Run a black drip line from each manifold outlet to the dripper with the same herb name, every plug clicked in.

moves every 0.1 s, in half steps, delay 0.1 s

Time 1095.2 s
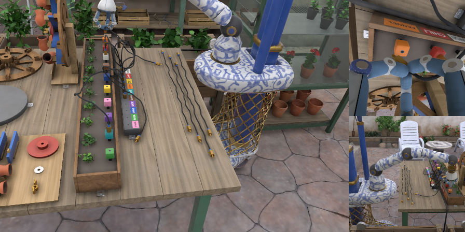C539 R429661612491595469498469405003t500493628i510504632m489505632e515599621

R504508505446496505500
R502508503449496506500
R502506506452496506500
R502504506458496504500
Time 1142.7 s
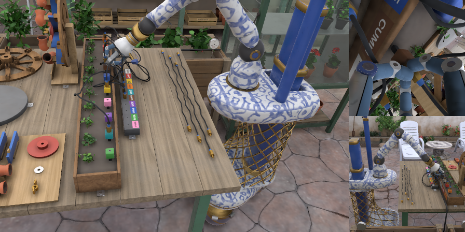C539 R441672546430570485433429477001t500501624i511503634m487504636e547577545

Rt500482508i506507499m496505497
Rt500485505i506507500m495506498
Rt500486504i505507500
R496498498500500497500t500490503i502504500
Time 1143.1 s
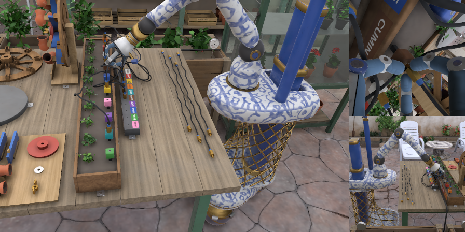C539 R441671546431570485433429477018t500485631i516507632m484508632e547576545

R495492496502500489500t500492503i500501500m500500501
R493482498503498480500
R494482499504498472500t500499501m501499500
R496486501506498468500t500504500
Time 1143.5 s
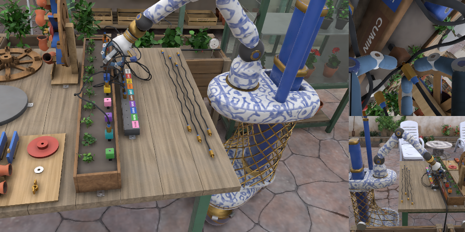C539 R441669545437576485428435475028t500475634i517510632m483510633e547577541

R497486502506498468500t500505499
R497488502505500466500t500505499
R496492501506500471500
R497496500505498476500t500501499
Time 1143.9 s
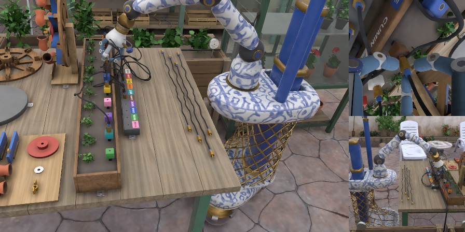C539 R441667546458590488415456472024t500479633i517510632m483510633e541584533

R500496500502498486500
hold
hold
hold
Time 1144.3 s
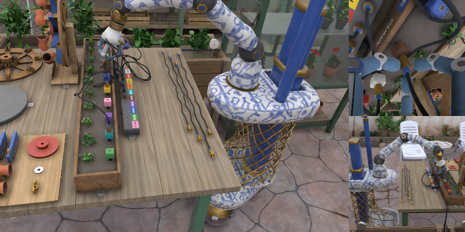C539 R441666546469594490410467470023t500480632i517510632m483510633e537589533

Rt500505500i496498500m504498500
hold
Rt500504500i496498500m504498500
Rt500504500i496498500m505497500
Rt500504500i496498500
